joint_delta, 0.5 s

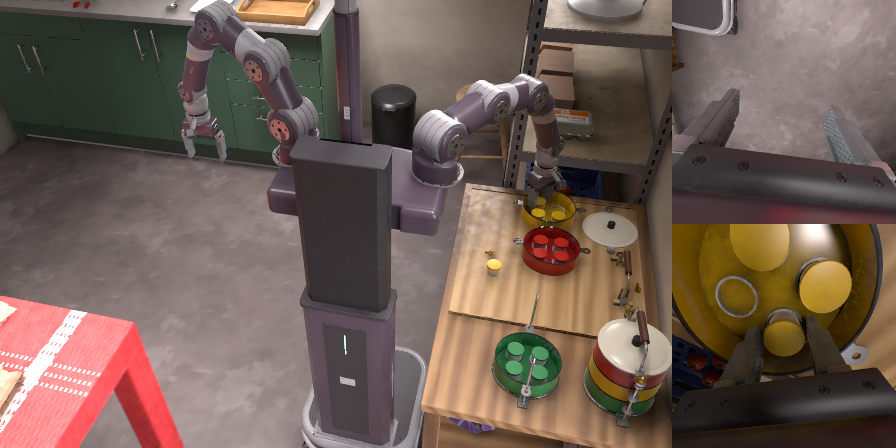R joints 37 79 11 63 -1 26 -82, 433 -473 45, 0 -1 -100, -71 71 -1, 49. L joints 72 24 28 103 0 25 -72, 174 528 266, 0 0 -100, 0 100 0, 94. Torso joints 880. Base. Camera -1248 -347 1396, 71 24 -67, 27 -96 -5

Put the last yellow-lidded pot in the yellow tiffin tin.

R512359541632504470549500 L501500500500501500498500 B500500500
